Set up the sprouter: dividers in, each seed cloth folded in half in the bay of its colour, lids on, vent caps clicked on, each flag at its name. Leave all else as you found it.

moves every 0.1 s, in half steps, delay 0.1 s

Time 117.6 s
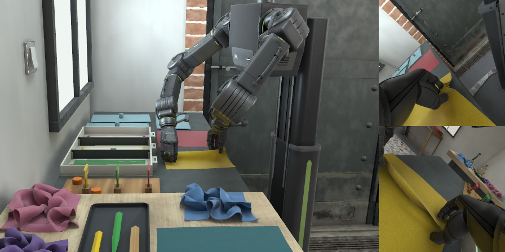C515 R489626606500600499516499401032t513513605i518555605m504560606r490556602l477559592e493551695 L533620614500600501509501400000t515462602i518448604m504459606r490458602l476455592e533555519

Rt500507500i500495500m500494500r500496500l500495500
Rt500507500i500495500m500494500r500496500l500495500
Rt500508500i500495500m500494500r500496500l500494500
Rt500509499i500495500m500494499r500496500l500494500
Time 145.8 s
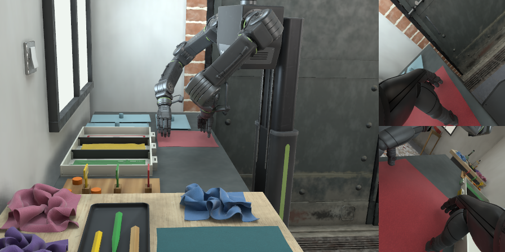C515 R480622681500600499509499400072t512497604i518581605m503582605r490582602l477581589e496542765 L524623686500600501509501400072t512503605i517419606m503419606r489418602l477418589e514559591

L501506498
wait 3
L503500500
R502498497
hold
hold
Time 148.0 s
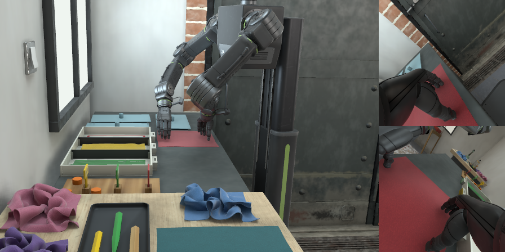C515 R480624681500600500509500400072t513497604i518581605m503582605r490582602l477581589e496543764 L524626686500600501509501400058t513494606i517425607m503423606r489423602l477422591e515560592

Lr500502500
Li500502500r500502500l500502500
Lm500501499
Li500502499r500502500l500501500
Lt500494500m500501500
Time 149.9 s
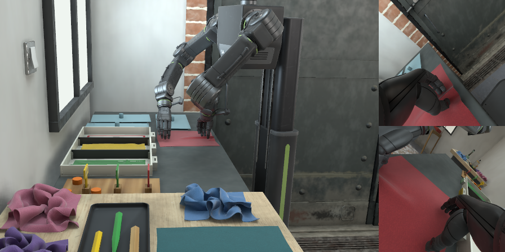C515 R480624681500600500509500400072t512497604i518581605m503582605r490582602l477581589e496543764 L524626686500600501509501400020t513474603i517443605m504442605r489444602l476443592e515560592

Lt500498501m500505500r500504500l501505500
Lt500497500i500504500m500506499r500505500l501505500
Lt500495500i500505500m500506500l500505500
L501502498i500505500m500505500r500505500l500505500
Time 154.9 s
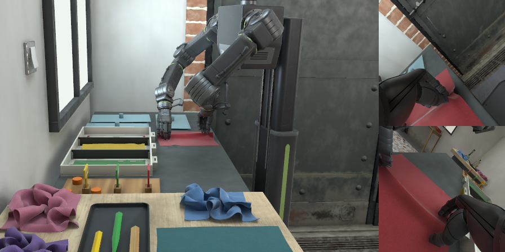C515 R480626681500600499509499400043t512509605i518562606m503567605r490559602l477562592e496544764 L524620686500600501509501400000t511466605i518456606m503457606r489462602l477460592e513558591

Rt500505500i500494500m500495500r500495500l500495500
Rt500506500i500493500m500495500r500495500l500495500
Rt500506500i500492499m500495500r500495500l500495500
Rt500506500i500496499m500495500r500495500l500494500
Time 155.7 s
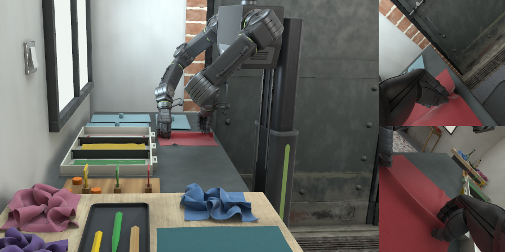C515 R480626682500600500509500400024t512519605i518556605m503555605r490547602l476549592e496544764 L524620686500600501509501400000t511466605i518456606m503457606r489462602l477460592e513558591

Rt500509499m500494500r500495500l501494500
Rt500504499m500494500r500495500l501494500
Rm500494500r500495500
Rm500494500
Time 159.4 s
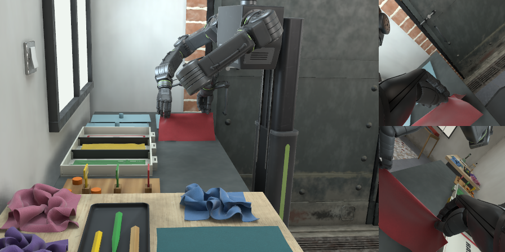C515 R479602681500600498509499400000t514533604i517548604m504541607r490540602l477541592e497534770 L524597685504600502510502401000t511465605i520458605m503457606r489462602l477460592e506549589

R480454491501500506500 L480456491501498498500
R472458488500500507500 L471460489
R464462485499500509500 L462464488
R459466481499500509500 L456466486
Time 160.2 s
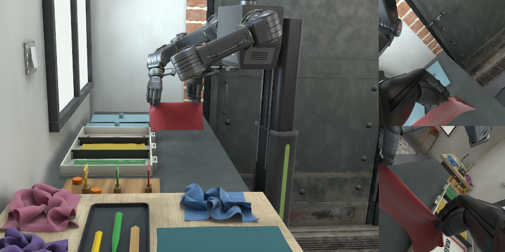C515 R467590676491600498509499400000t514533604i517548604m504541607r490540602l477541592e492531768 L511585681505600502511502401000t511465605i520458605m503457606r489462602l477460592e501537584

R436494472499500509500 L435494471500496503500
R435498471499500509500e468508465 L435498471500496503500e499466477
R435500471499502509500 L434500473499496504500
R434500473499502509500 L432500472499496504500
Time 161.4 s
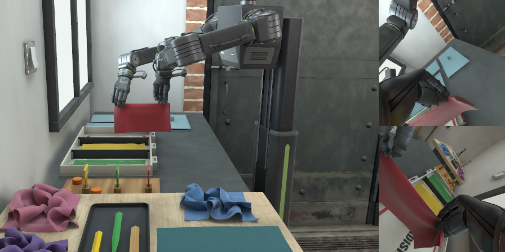C515 R432590662478598497508499400000t514533604i517548605m505541607r490539603l477541592e478537748 L476585667500600502518502402000t511465605i520458605m503457606r489462602l477460592e501525575

R436500472500500510500 L434500473499496504500
R438500473t500513495 L436500472499496504500e495490504
R442500474500502507500 L442500474e495496507
R447500477500502507500 L447498477498496503500e495496507
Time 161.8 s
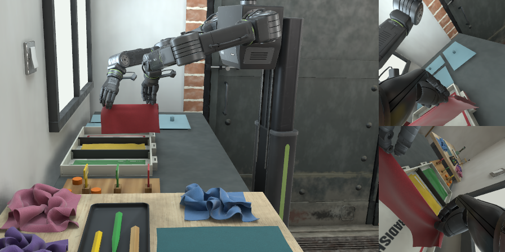C515 R420590658474597497508499400000t514533604i517548605m505541607r490539602l477540592e474538740 L464585663498600502520502402000t511465605i520458605m503457606r489462602l477460592e501525575

R455498480500502507500 L455498480e497504508
R461498482500500507500 L461498482499496502500e497504508
R469498485 L467500484e498504506
R474498489499500504500 L475500487500498503500
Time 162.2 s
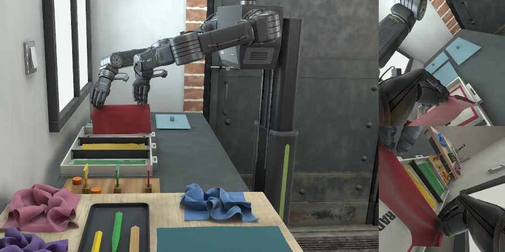C515 R412590654471596497508499400000t514533604i517548605m505541607r490539602l477540592e472538732 L456585660497600501522501402000t511465605i520458605m503457606r489462602l477460592e500524576

R480498491 L480500491
R486498492499500504500 L486498492
R492498494 L491498496
hold
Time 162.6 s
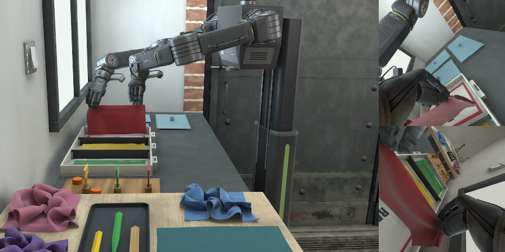C515 R408590653470595496508498400000t514533604i517548605m505541607r490539602l477540592e470538728 L452585658496600501522502403000t511465605i520458605m503457606r489462602l477460592e500525576

hold
hold
hold
hold
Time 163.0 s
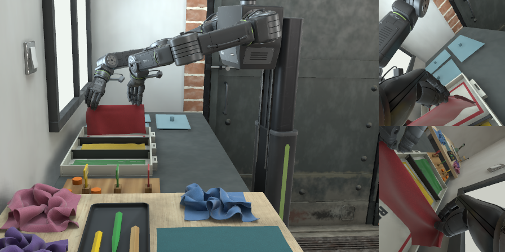C515 R407590653469595496508498400000t514533604i517548605m505541607r490539602l477540592e470538728 L452585658496600501522502403000t511465605i520458605m503457606r489462602l477460592e500525577

R504498501
hold
R503498502
hold
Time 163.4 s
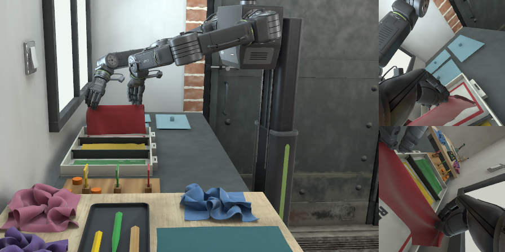C515 R408590653469595496508498400000t514533604i517548605m505541607r490539602l477540592e470538728 L452585658496600501522502403000t511465605i520458605m503457606r489462602l477460592e500525577

hold
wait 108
Re495498497 L503496500e498504499
R503496500e493504500 Le500508497
R503496500e493512503 Le498514496
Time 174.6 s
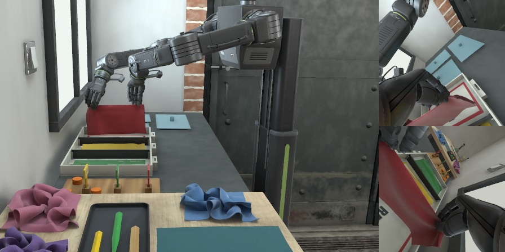C515 R408590653469595496508498400000t515533604i517548605m505541607r490539602l477540592e470538728 L452585658496600501522502403000t511465605i520458605m503457606r489462602l477460592e500525577

Re493520503 Le498518496
Re493524503 Le497520493
Re493528503 Le497522493
Re493530503 Le497524493
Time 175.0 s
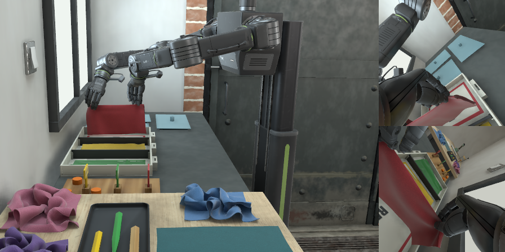C515 R407590653469595496508499400000t515533604i517548605m505541607r490539602l477540592e469540729 L452585658496600501522502403000t511465605i520458605m503457606r489462602l477460592e500527576

Re493528503 Le498526496
R503498500e493524500 L503498500e498524496
Re494522498 L503500500e500520497
R503500500e495516497 Le498516499
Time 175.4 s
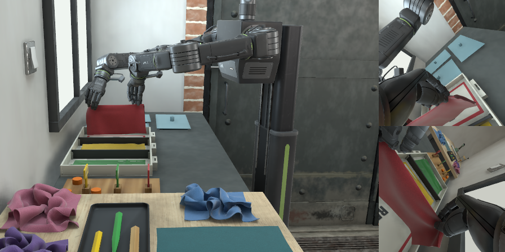C515 R408590653469595496508499400000t515533604i517548605m505541607r490539602l477540592e468545731 L452585658496600501522502403000t511465605i520458605m503457606r489462602l477460592e499531575

Re497510498 L503500500
hold
hold
hold
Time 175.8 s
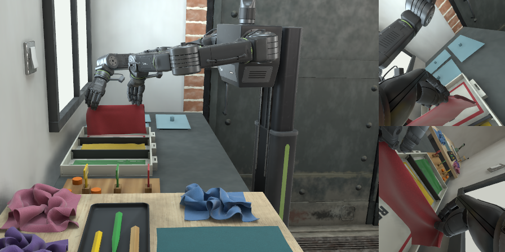C515 R408590653469595496508498400000t515533604i517548605m505541607r490539602l477540592e468547731 L452585658496600501522502403000t511465605i520458605m503457606r489462602l477460592e499533574

hold
hold
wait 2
R502502497 L502504497
R502506497 L502508497501500498500
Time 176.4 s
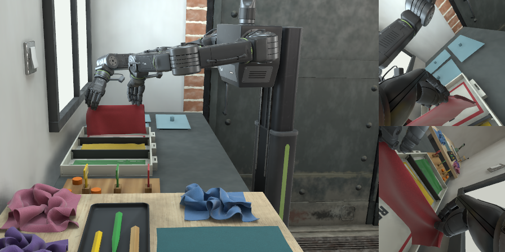C515 R408590653469595496508498400000t515533604i517548605m505541607r490539602l477540592e468547731 L452585658496600501522502403000t511465605i520458605m503457606r489462602l477460592e499533574

R501512496 L501514496
R499516494 L499518494501498496500
R499520492 L499524492
R500524490 L498526489501500496500
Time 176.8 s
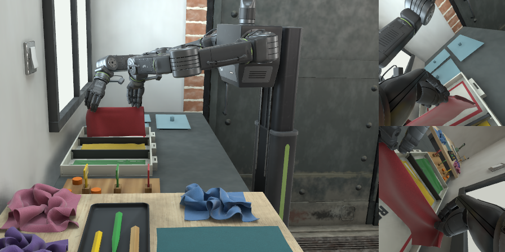C515 R407593652469595496508498400000t515533604i517548605m505541607r490539602l477540592e468548730 L451588657498600501523502403000t511465605i520458605m503457606r489462602l477460592e499535574

R500524486 L500526486
R502520480 L501522481
R505516476 L503518478
R505516476 L505516476
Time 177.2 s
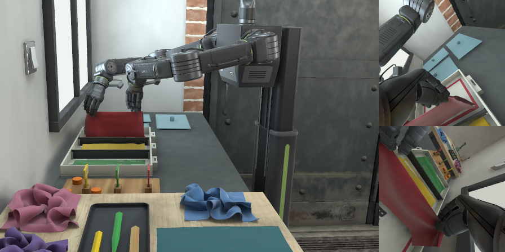C515 R407597650469595496508498400000t515533604i517548605m505541607r490539602l477540592e468550728 L451592655500600502523502403000t511465605i520458605m503457606r489462602l477460592e500537574

R505518482 L504518483
R503522492 L503520492
R501522506497500500500 L501522506
R500522514 L500524514
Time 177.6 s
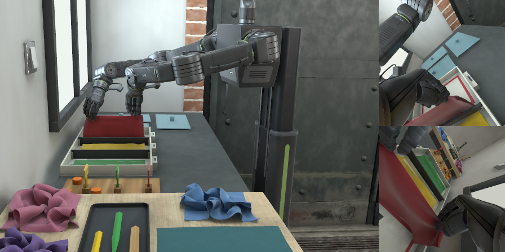C515 R407600647469595496508498400000t515533604i517548605m505541607r490539602l477540592e468551725 L451596652500600502523502403000t511465605i520458605m503457606r489462602l477460592e502539572

R499520519496498499500 L501524520
R499520522494498501500 L501522520e491508520
R499520522493498500500 L501520520
R501518520493498500500 L499520522
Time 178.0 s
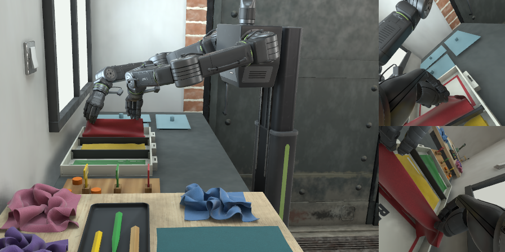C515 R406604650469595493509496400000t515533604i517548605m505541607r490539602l477540592e469553726 L451600655500600502523502403000t511465605i520458605m503457606r489462602l477460592e501542575

R501516520493498500500 L499522522
R501516520493498500500 L501522523
R501516520493498500500 L502522521
R501518520493498500500 L501522520
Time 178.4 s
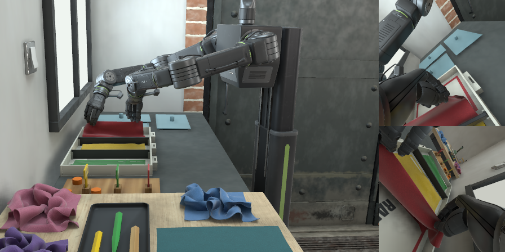C515 R406607653470595489510491401000t515533604i517548605m505541607r490539602l477540592e471556728 L450604659500600502523502403000t511465605i520458605m503457606r489462602l477460592e499543579

R501518520493498500500 L501522520
R501518520493498500500 L501522520
R502516518491496499500 L501522520
R502516518491496499500 L502522521
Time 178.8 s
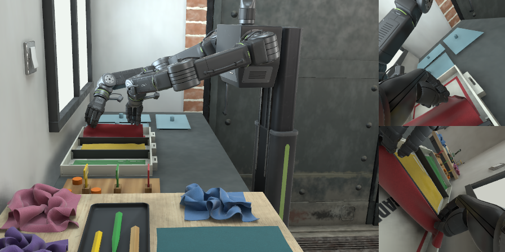C515 R406610657470594484511487401000t515533604i517548605m505541607r490539602l477540592e472559729 L450608663500600502523502403000t511465605i520458605m503457606r489462602l477460592e498546582

R502516518491498499500 L501522520
R502516518493498500500 L502522521
R501516520492498501500 L501522520
R501516520492498501500 L499522522
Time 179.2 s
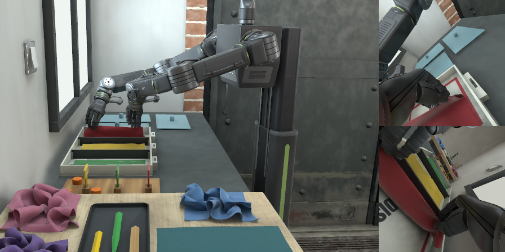C515 R405613660471593479513482403000t515533604i517548605m505541607r490539602l477540592e474561730 L449612666500600502523502403000t511465605i520458605m503457606r489462602l477460592e498548586

R499516519493498500500 L499520522
R500516517493498500500 L501520520
R500516517491496499500 L501520520
R502516518490496500500 L501520520
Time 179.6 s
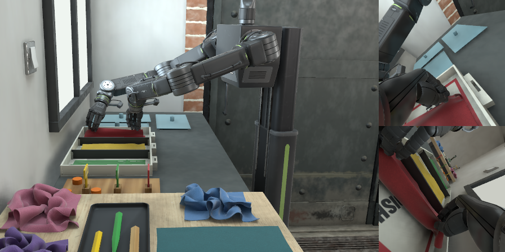C515 R405616663472592474514477404000t515533604i517548605m505541607r490539602l477540592e475563730 L449616670500600502523502403000t511465605i520458605m503457606r489462602l477460592e497551590

R502514518490496500500 L501518520
R503512517490498500500 L502514518
R501508516490498500500 L502512518
R502508514491496499500 L501510516
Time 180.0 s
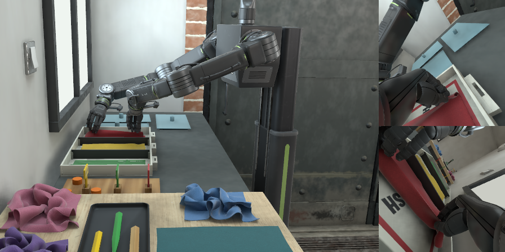C515 R405619666472590468516471406000t515533604i517548605m505541607r490539602l477540592e476565729 L449619674500600502522502403000t511465605i520458605m503457606r489462602l477460592e497553595

R500510514491496499500 L501510516
R500510514491496499500 L501510516
R501508513491498499500 L501510513
R502506511493498500500 L501508513e498500520
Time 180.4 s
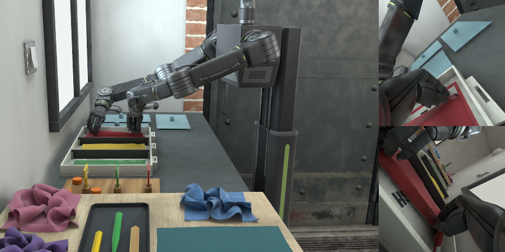C515 R404621668474589462518466408000t515533604i517548605m505541607r490539602l477540592e476566727 L448621676500600502523502403000t511465605i520458605m503457606r489462602l477460592e497555598

R503504510493498500500 L502506511
R504502505
R503500502 L503502502
hold
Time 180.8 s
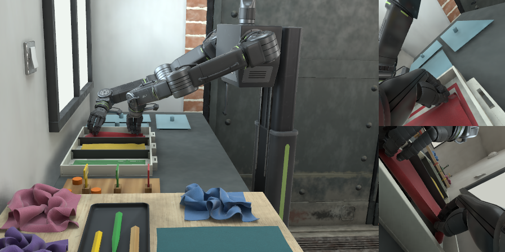C515 R404622670475587458519462409000t515533604i517548605m505541607r490539602l477540592e476566725 L448622678499600502523502403000t511465605i520458605m503457606r489462602l477460592e497555600

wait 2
R504496501 L503498502
R505496503502500501500 Le504510505
R504496505504502501500 L502496504
R504496505 L504496505e507516507
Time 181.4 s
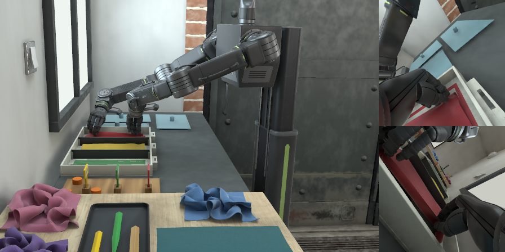C515 R404622670475587458519462409000t515533604i517548605m505541607r490539602l477540592e476566725 L448622679499600502523502403000t511465605i520458605m503457606r489462602l477460592e497555601

R504496505504502501500 L503496507e506516509
R504496505504502501500 L504498505e506516509
R504496508506502502500 L504496505e506514509
L502496504e506514509
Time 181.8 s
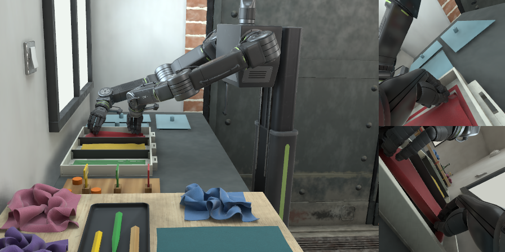C515 R404622672474588461518465408000t515533604i517548605m505541607r490539602l477540592e476566727 L448622680500600502523502403000t511465605i520458605m503457606r489462602l477460592e498557602

R504496505504500501500 L502496504
R503496502504500501500 L502498504
hold
hold
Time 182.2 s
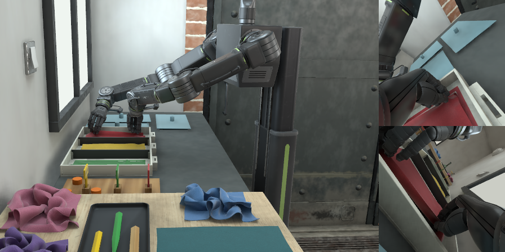C515 R404621673473589463518467407000t515533604i517548605m505541607r490539602l477540592e477566729 L448622681500600502523502403000t511465605i520458605m503457606r489462602l477460592e499559603

hold
R504496498t500512495i500495498m499493496 L504498498
R504494498t499507497i500498499m499498497r499505500l499504500 L503498495t503488496i497505498m500502498r500496500l499496501
R503494495t498496500i501505500m499511500r499511500l498513501 L505498493t502501499i498495500m500494500r500490500l499490501
